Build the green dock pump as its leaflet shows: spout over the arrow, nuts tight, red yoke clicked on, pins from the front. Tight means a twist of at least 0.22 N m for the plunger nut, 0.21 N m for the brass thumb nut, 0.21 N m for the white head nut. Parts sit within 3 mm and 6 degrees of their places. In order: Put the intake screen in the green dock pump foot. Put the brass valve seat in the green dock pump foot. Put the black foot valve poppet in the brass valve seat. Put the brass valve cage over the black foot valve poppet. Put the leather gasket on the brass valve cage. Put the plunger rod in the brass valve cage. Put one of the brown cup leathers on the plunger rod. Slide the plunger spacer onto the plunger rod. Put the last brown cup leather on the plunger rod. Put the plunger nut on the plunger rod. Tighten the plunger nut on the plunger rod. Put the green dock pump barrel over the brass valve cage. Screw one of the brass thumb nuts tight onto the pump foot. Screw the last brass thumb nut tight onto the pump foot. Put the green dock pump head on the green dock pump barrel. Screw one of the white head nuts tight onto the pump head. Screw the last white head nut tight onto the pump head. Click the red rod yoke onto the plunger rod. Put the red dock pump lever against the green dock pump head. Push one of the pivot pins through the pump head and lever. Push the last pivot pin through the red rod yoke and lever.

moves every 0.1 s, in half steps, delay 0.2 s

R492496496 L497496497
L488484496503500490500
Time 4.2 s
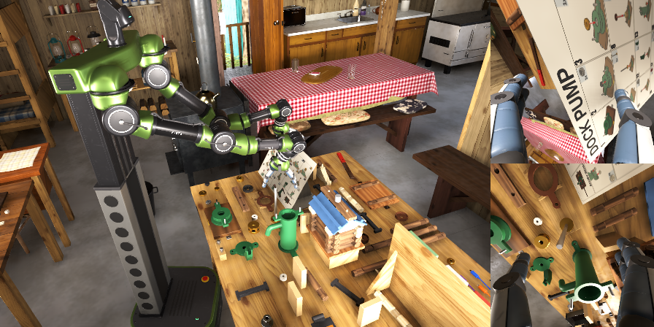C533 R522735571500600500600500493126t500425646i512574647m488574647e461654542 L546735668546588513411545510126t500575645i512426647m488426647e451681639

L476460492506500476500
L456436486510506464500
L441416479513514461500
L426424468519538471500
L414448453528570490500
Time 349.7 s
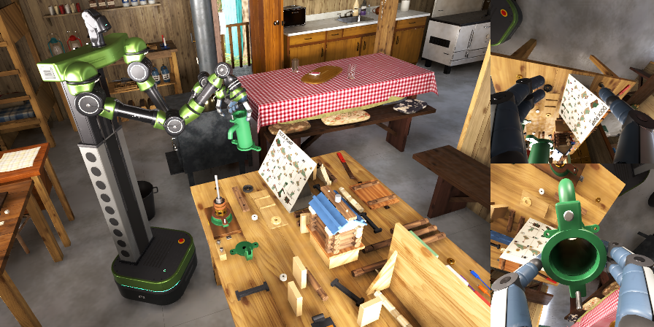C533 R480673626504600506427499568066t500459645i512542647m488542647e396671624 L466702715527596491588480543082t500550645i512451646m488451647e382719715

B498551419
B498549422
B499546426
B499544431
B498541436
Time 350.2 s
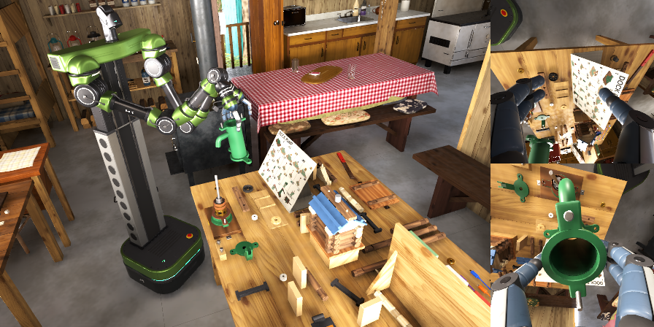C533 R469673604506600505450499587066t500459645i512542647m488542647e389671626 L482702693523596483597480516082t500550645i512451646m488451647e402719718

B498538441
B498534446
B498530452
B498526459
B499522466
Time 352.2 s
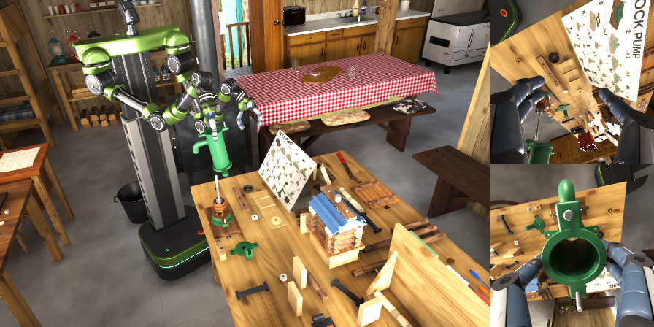C533 R451669584505600502477499597066t500459645i512542647m488542647e384668631 L492702665516596477597480484082t500550645i512451646m488451647e422719714

R486518486
R492504495496496508500
hold
R495484504
hold
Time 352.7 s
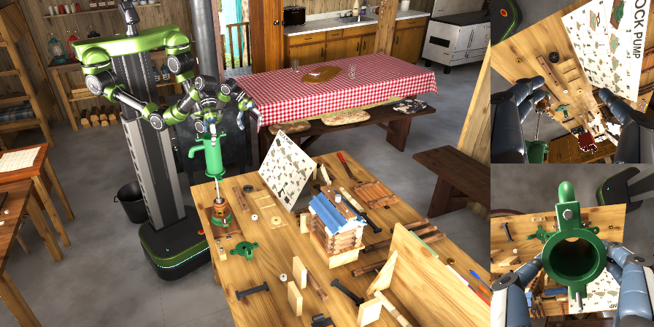C533 R448674579491600499470498595066t500459645i512542647m488542647e384668630 L492702664516596477597480484082t500550645i512451646m488451647e422719714

hold
hold
hold
R494484502
R494484502
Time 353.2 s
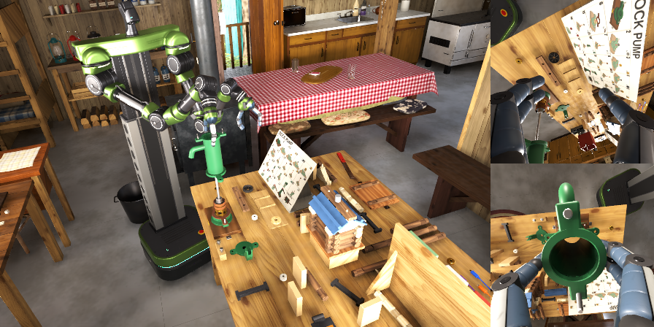C533 R448674580490600498470499595066t500459645i512542647m488542647e384668630 L492702665516596477597480484082t500550645i512451646m488451647e422719714

R493484503501500502500
hold
R494484502
hold
hold
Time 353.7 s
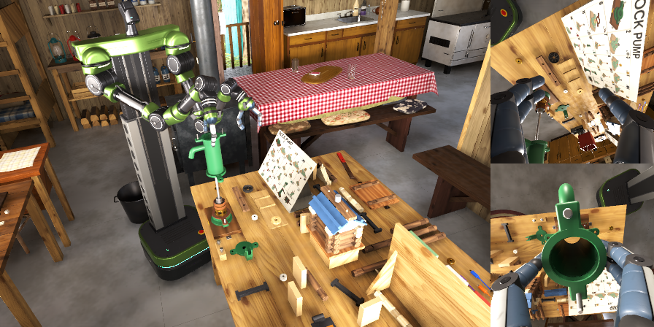C533 R448674579490600499470498595066t500459645i512542647m488542647e384668630 L492702665516596477597480484082t500550645i512451646m488451647e422719714

R495484504498500501500
R495494504499502503500
R496516501500504504500
R496542501500504506500
R496566501
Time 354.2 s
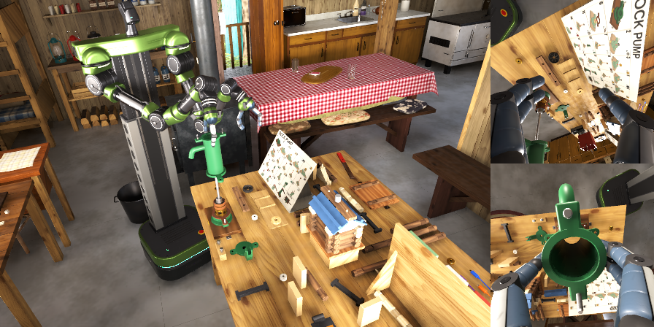C533 R448674579490599499470498595066t500459645i512542647m488542647e384668630 L492702665516596477597480484082t500550645i512451646m488451647e422719714

R496582501
R496592501
R496594501
R494592502
R494584502
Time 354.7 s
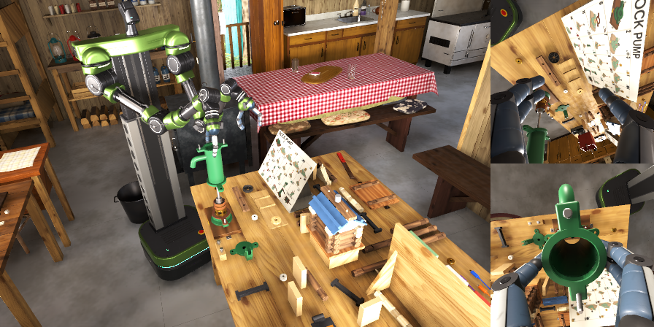C533 R448689579487599499472497596066t500459645i512542647m488542647e382674632 L492702665516596477597480484082t500550645i512451646m488451647e422719714

R495572504
R495558504
R495546504
R495532504
hold
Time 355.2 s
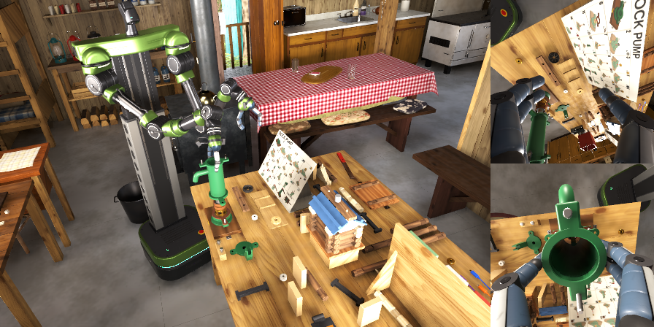C533 R448708579487599499472497596066t500459645i512542647m488542647e377682634 L492702665516596477597480484082t500550645i512451646m488451647e422719714

hold
R496488501
hold
hold
hold
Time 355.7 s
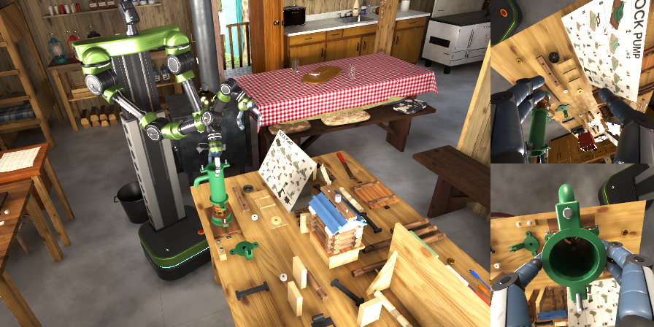C533 R448714579487599499472497596066t500459645i512542647m488542647e376685635 L492702665516596477597480484082t500550645i512451646m488451647e422719714

hold
R494488502
R494492502501502502500
R495496504
R495498504
R495498504
R494500502498500501500
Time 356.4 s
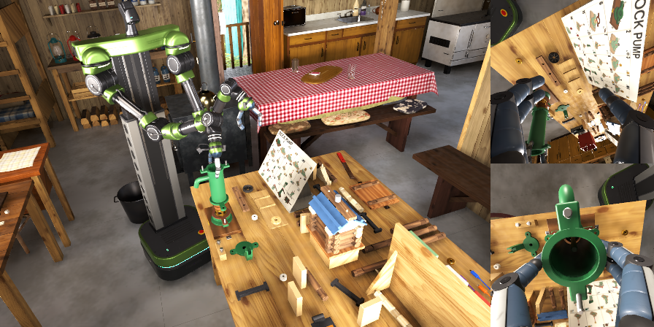C533 R448715579487599500473497596066t500459645i512542647m488542647e376685634 L492702665516596477597480484082t500550645i512451646m488451647e422719714

R494500502
R496500501
R497498503
R497498503
R497498503
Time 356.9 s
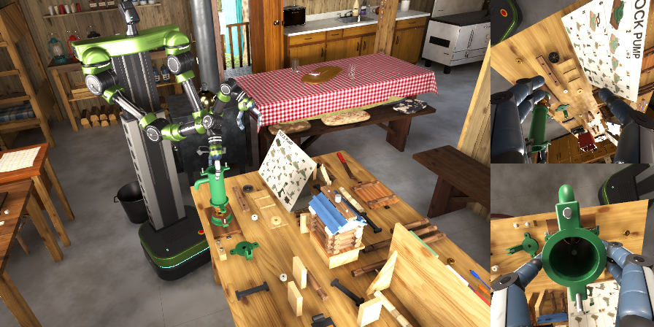C533 R448718579487599499473497596066t500459645i512542647m488542647e375686635 L492702665516596477597480484082t500550645i512451646m488451647e422719714

R496500501
R496500501
R494500502
R494498502
R495498504
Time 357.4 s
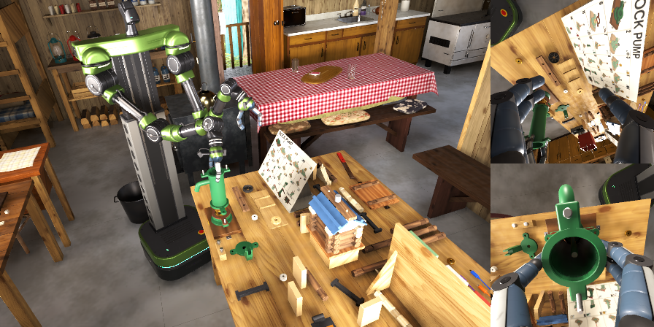C533 R448721579487599499473497596066t500459645i512542647m488542647e375686635 L492702665516596477597480484082t500550645i512451646m488451647e422719714

R497498503
R497500503
R496500501
R496500501
R496500501
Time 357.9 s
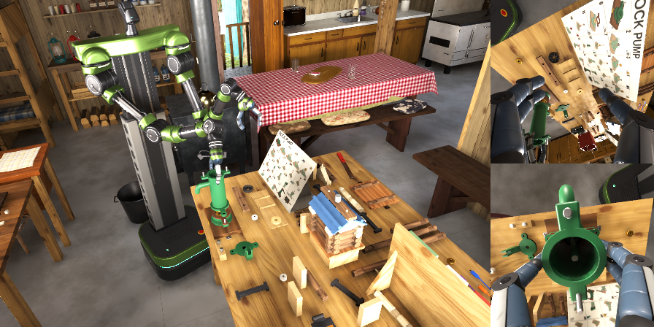C533 R448724579487599499473497596066t500459645i512542647m488542647e374687635 L492702665516596477597480484082t500550645i512451646m488451647e422719714

R496500501
R496500501
R496500501
R494500502
R494500502
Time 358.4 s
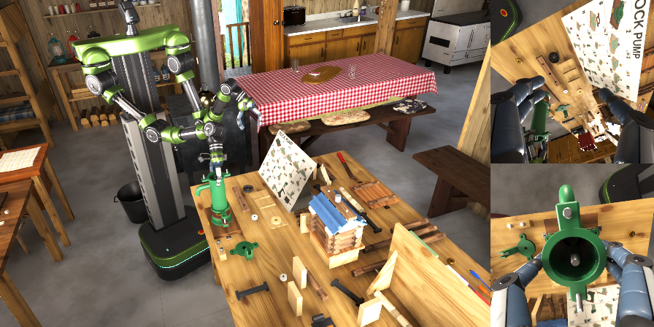C533 R448727579487599500473497596066t500459645i512542647m488542647e374688636 L492702665516596477597480484082t500550645i512451646m488451647e422719714

R496500501
R496498501
R497498503
R497498503
R497500503
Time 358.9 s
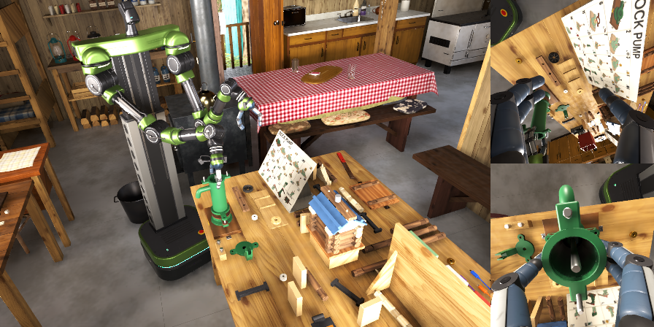C533 R448731579487599500473497596066t500459645i512542647m488542647e373688636 L492702665516596477597480484082t500550645i512451646m488451647e422719714

R496500501
R496500501
R496500501
R496498501
R496498501
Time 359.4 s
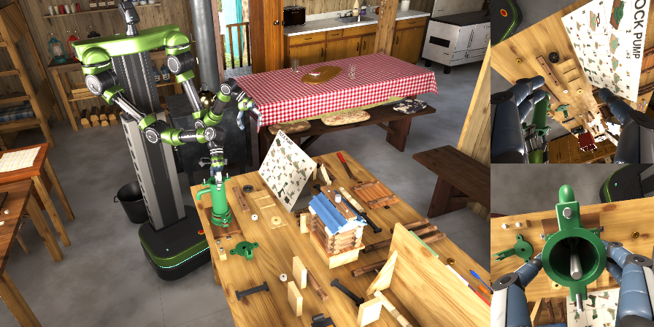C533 R448733579487599500473497596066t500459645i512542647m488542647e373689636 L492702665516596477597480484082t500550645i512451646m488451647e422719714

R496498501
R496496501
hold
hold
hold
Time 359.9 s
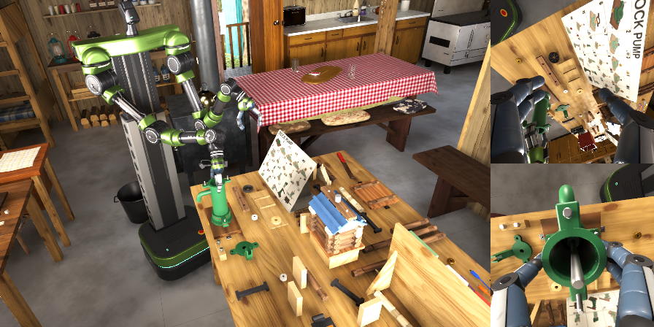C533 R448736579487599500473497596066t500459645i512542647m488542647e373689636 L492702665516596477597480484082t500550645i512451646m488451647e422719714

R496490501
hold
hold
R496484501
hold
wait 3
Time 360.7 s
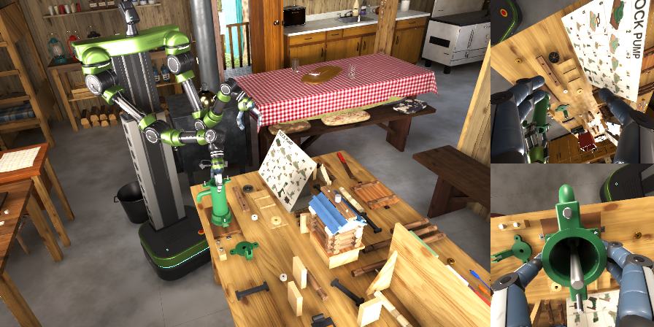C533 R448736579487599500473497596066t500459645i512542647m488542647e373689636 L492702665516596477597480484082t500550645i512451646m488451647e422719714

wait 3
R494496502500500500500t500520496i500482497m500483498
Rt500506500i500495500m500495500
R494496502t500499500i500501500m500501500
Rt500498500i500502500m500502500
Rt500497500i500503500m500503500
Rt500496500i500503500m500503500
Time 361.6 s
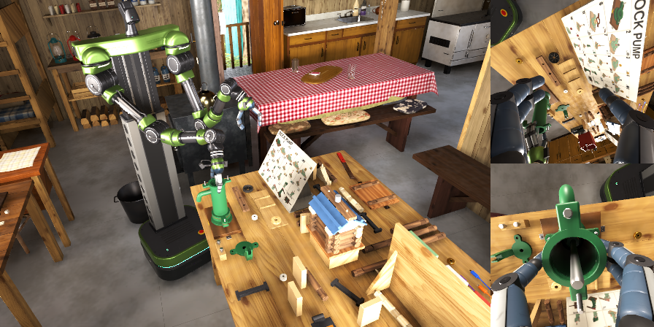C533 R448736579487599499473497596070t500457645i512544647m488544647e373689636 L492702665516596476597480484082t500550645i512451646m488451647e422719714

Rt500486500i500512499m500513500
Rt500481500i500519499m500518500
Rt500486500i500513499m500513500
Rt500494500i500505499m500505499
hold
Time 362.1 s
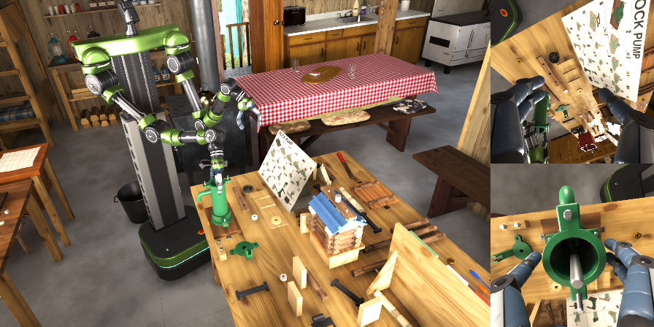C533 R448736579487599499473497596105t500439645i512561647m488561647e373689636 L492702665516596477597480484082t500550645i512451646m488451647e422719714

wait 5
R498500501499500498500
hold
hold
R498498501
hold
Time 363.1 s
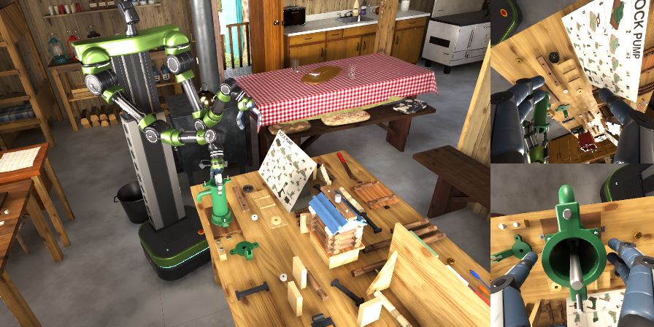C533 R448736579487599499473497596106t500438645i512561646m488561646e373689636 L492702665516596476597480484082t500550645i512451646m488451647e422719714

hold
R498466501 L479524495503500503500t500495500i500506500m500505500
R496434500 L457550488505502507500t500488500i500512500m500512500
R496402500 L432584478509504514500t500488500i500512500m500512500
R491386499 L414606475513504517500t500488500i500512500m500512500
R468386495501504497500 L402622471514506520500t500496500i500503500m500503500
R438396487502506495500 L395630471516508520500t500487498i500510499m500510499
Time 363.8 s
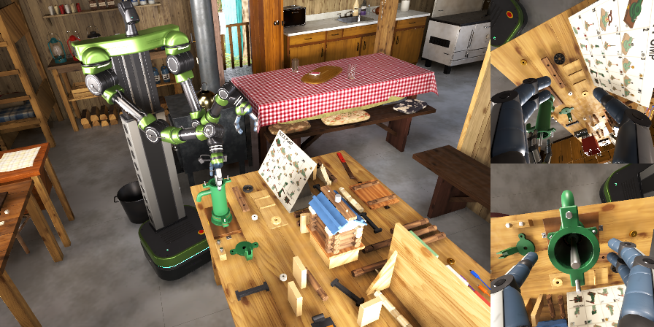C533 R448727579488599499473497596106t500438645i512561646m488561646e374688635 L486710663512597479597484482061t500539645i512462646m488461647e418720716

R395418477501510491500 L393632471516510520500t500498500i500502500m500502500
R358438470500512489500 L393634471515510518500t500488498i500510499m500510499
R332456467499514485500 L393634471512510515500t500503501i500499500m500499500
R318468465497514486500 L394634473509512512500m500499500
R315478467493516486500 L395634475505512507500
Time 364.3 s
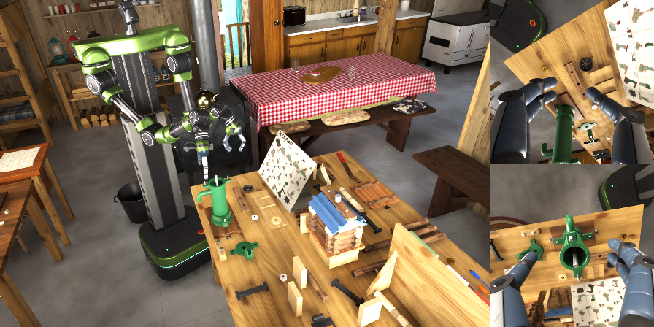C533 R433710575493600500478499597106t500438645i512561646m488561646e369692633 L467736657499599489597499476040t500528644i512471646m488471646e404724725

R315484467491516486500 L400630478501514504500
R315488468488518485500 L408622483496514501500
R313490469488520485500 L418608486491514499500
R313490469486522486500 L430590490489512498500i500500501
R314490471486522486500 L441572492489510498500
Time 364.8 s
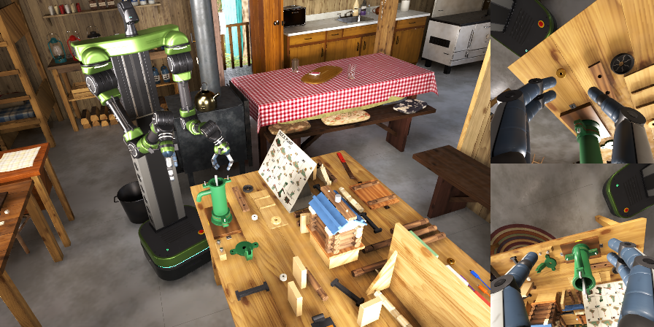C533 R398706568504600495488506599106t500438645i512561646m488561646e348707633 L447761652494600492595503468048t500533646i512468646m488468646e396724736

R317490472486522486500 L460546496
R321490473486522486500 L478524499496504500500
R335492474487522488500
R351492479487522488500
R376492482489518489500 L498500501
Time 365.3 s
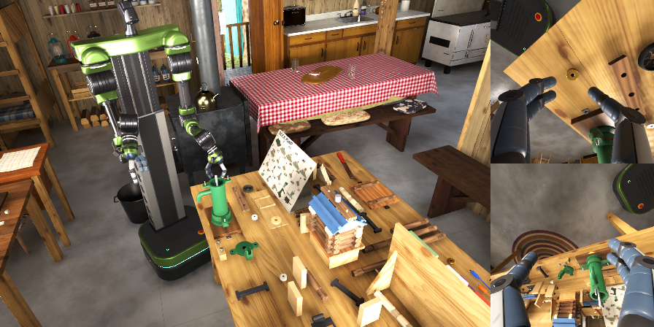C533 R363704561513598485504515599106t500438645i512561646m488561646e329716636 L438772650495599487593500463048t500533646i512468647m488468646e393724744

R400494488490516491500
R435494492
hold
hold
R496498501
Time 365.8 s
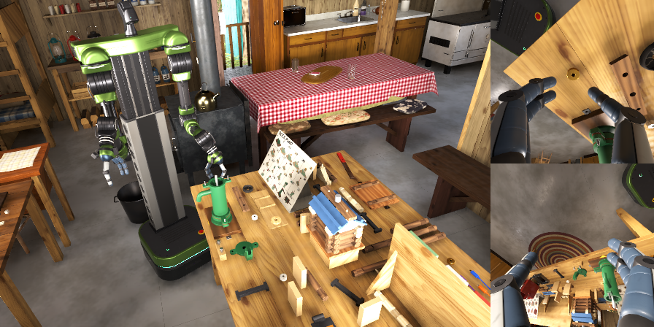C533 R342703558517596477516520597106t500438645i512561646m488561646e318719640 L438772650495599487593500462048t500533646i512468647m488468646e393723744

hold
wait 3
R501500504
hold
hold
hold
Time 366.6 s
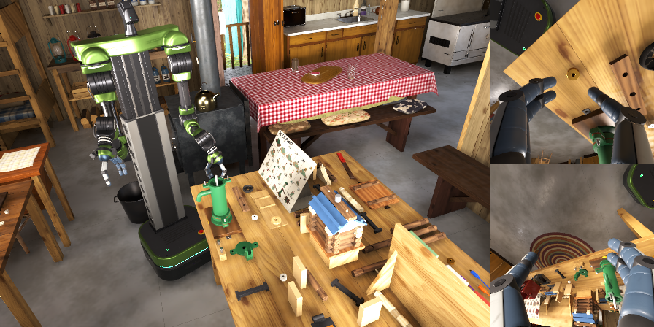C533 R341703558517596476516521596106t500438645i512561646m488561646e317719640 L438772650495599487593500462048t500533646i512468647m488468646e393724744

R499498503
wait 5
L501524497
L502548493
L501568491
L500572489499500498500
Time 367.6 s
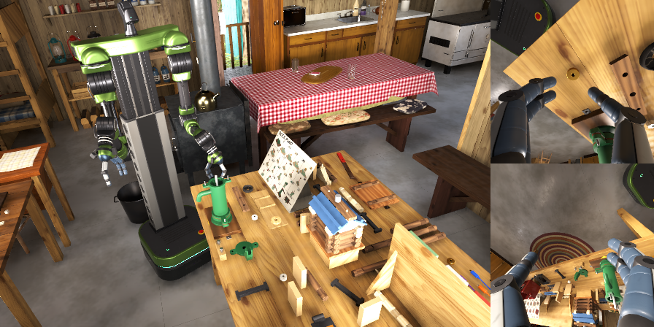C533 R341703558517596476516521596106t500438645i512561646m488561646e317719640 L438773650495599487593500462048t500533646i512468647m488468646e393724744

L499566492
L497558493
L498548494
L499538496
L499526498
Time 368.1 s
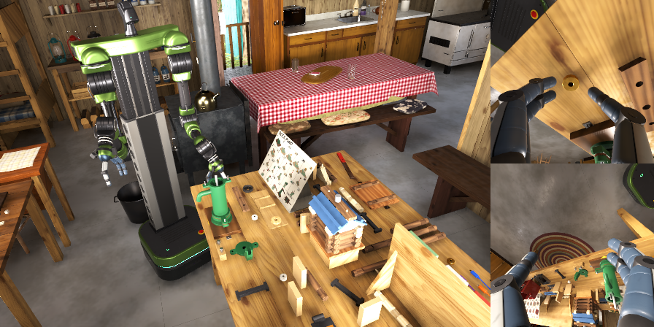C533 R341703558517596476516521596106t500438645i512561646m488561646e317719640 L438786648495599487593500462048t500533646i512468647m488468646e394724742

hold
hold
hold
hold
Lt500496500i500504500m500504500
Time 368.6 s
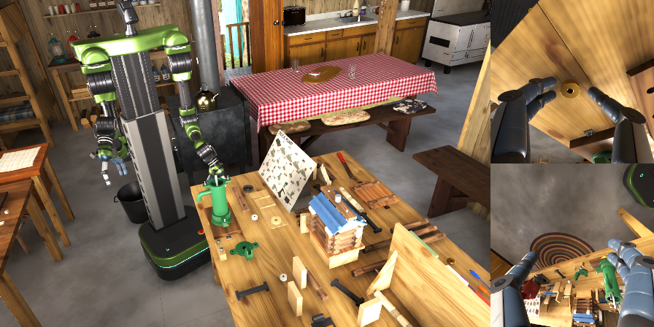C533 R341703558517596476516521596106t500438645i512561646m488561646e317719640 L438791647495599487593500462048t500533646i512468647m488468646e394724741

Lt500488500i500512500m500512500
Lt500488500
Lt500495500i500512500m500506500
Lt500496500i500505500m500505500
Li500505500
Lt500494498i500503499m500503499
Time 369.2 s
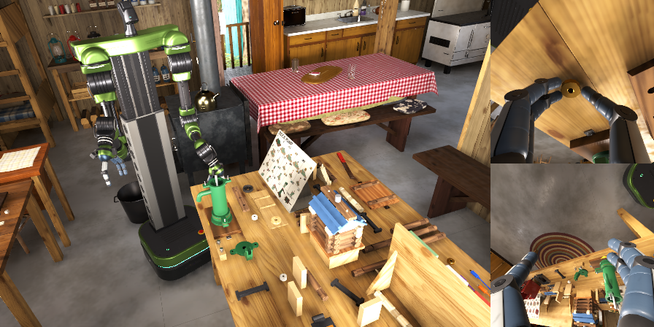C533 R341703558517596476516521596106t500438645i512561646m488561646e317719640 L438791647495599487593500462027t500522646i512478646m488479646e394724741

Lt500488496i500509498m500508498
Lt500488495i500510497m500508497
Lt500490496m500509497
Lt500491497
Li500510497
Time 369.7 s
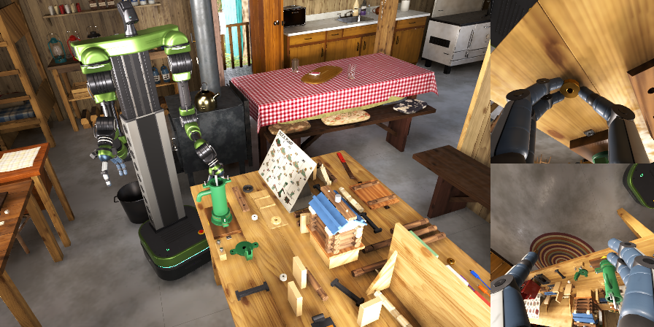C533 R341703558517596476516521596106t500438645i512561646m488561646e317719640 L438791647495599487593500462020t500517644i512478646m488482646e394724741

hold
hold
L501482504
L501462502498500501500
L501432497501496502500
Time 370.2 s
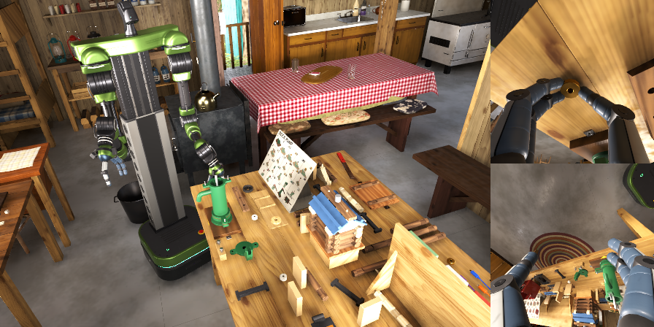C533 R341703558517596476516521596106t500438645i512561646m488561646e317719640 L438791647495599487593500462020t500517644i512479646m488482646e394724741

L500410487504488505500
L500392460511472507500
L499382428518456508500
L500386396518448508500t500492497i500509498m500507498
L499396370517446504500
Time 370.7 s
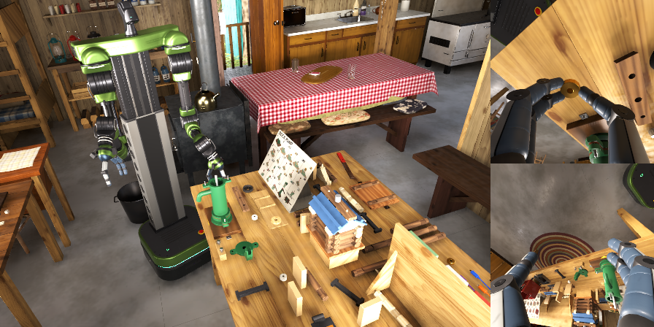C533 R341703558517596476516521596106t500438645i512561646m488561646e317719640 L439777644494599489595503470020t500517644i512479646m488482646e395724739

L502420356508448499500
L504440351502448495500
L507464359495450491500
L510480372489452489500t500493498i500508498m500506498
L513494393488458490500
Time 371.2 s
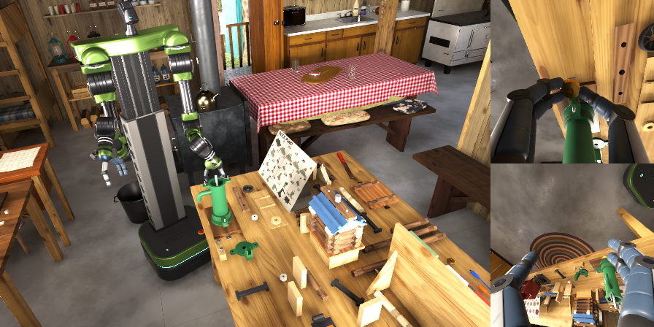C533 R341703557517596476516521596106t500438645i512561646m488561646e317719640 L439761619495600494600505505020t500518644i512479646m488482646e404720707

L514500416486466490500
L509502445489476493500
Lt500493498i500507498m500505499
hold
L502498499t500494498
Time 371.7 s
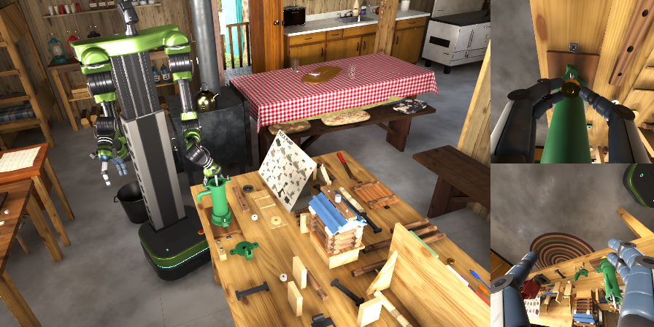C533 R341703557517596476516521596106t500438645i512561646m488561646e317719640 L442760600503599487596500529020t500518645i512479646m488482646e406712688

hold
Lt500495498i500506498m500504498
hold
Lt500495499m500503499
Lt500494498m500504499
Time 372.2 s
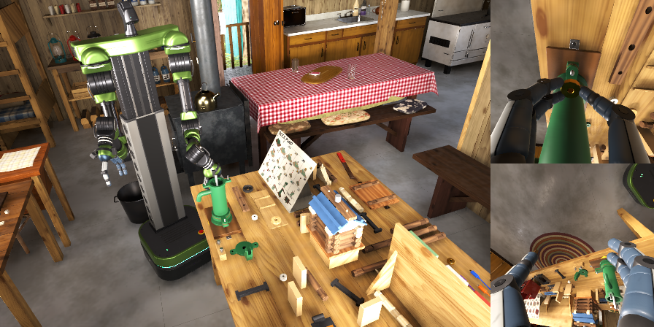C533 R341703558517596477516521596106t500438645i512561646m488561646e317719640 L442760599504599486595500531021t500519645i512479646m488482646e406711686

L501500504t500492498i500507498m500505499
hold
hold
Lt500493498
Lt500494498
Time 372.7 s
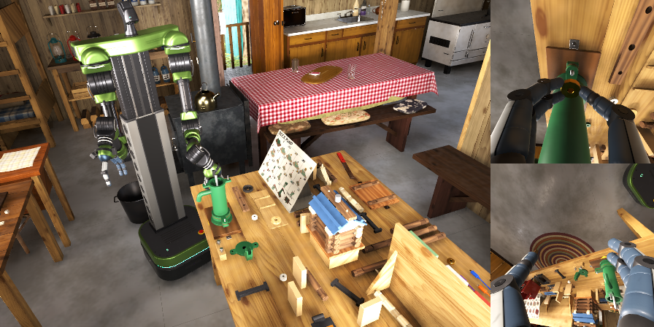C533 R341703558517596476516521596106t500438645i512561646m488561646e317719640 L442760599504599486595500531020t500518645i512479646m488482646e406711686

Lt500495499i500506499m500504499
Li500505499m500503499
Lt500496499
Lm500502499
Lt500497499i500504499
Lt500498499i500503499m500501500
hold
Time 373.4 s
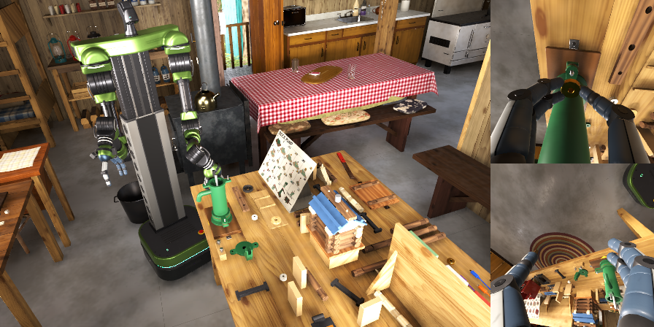C533 R341703558517596476516521596106t500438645i512561646m488561646e317719640 L442760599504599486595500531021t500519645i512479646m488482646e406711686

hold
L501514502499500503500t500496499i500504499m500502499
L503530501500500506500m500503499
L503540501t500495499i500505499
L503538501500500504500
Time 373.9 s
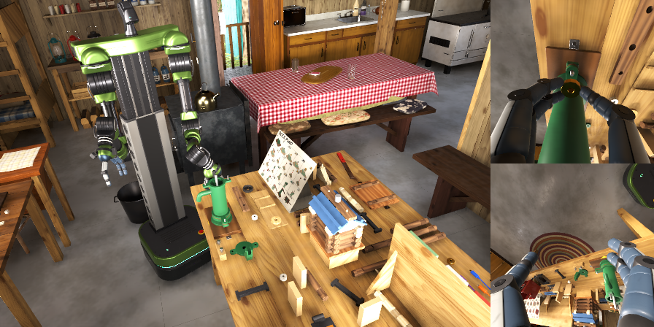C533 R341703558517596476516521596106t500438645i512561646m488561646e317719640 L442761599504599486595501531022t500519645i512479646m488482646e406711686

L501532502
L501524502t500496499
L501516504t500497499i500504498m500502499
Li500504499m500501500
Lt500498499i500503499
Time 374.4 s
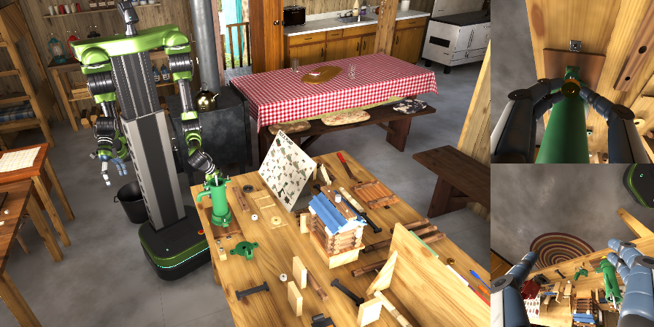C533 R341703558517596477516521596106t500438645i512561646m488561646e317719640 L442768599501599486595503531021t500519645i512479647m488482646e407711686

hold
L499498503
Lt500496499i500504499m500502499
Li500505499m500503499
Lt500495499
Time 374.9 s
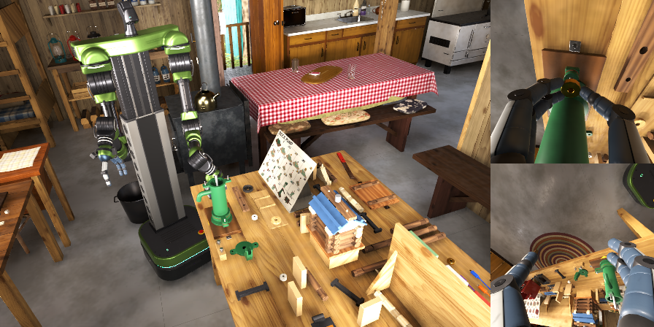C533 R341703558517596477516521596106t500438645i512561646m488561646e317719640 L443769599501599486595503531022t500519645i512479647m488482646e407711686

L501500502
L501504502t500496499
L501510502501500502500t500497499
L501512502i500504499m500501500
L501514502t500498500i500503499
